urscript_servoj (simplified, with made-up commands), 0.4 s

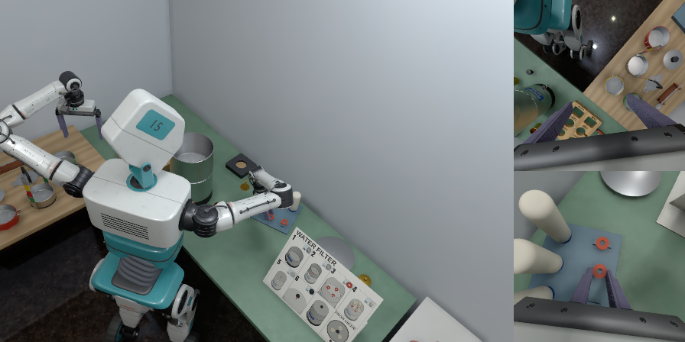R joints 89 48 -119 86 -104 75 140, 476 -411 30, -5 -35 -93, -99 12 0, 31. L joints 10 116 19 113 -54 104 -131, 301 387 406, 0 0 -100, -32 95 0, 128. Torso joints 352. Base. Camera -756 -521 1586, 69 11 -72, 28 -95 11
right: servoj([1.5501, 0.8423, -2.0853, 1.4936, -1.8070, 1.3117, 2.4430])
right: rq_move(194)
left: servoj([0.1710, 2.0247, 0.3370, 1.9767, -0.9369, 1.8198, -2.2838])
left: rq_move(0)
set_torso([0.352])
set_base([0.000, 0.000, 0.0000])

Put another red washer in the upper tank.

right: servoj([1.6628, 0.8513, -2.0566, 1.5911, -1.7590, 1.4327, 2.4741])
right: rq_move(201)
left: servoj([0.1709, 2.0205, 0.3330, 1.9822, -0.9416, 1.8161, -2.2816])
set_torso([0.354])
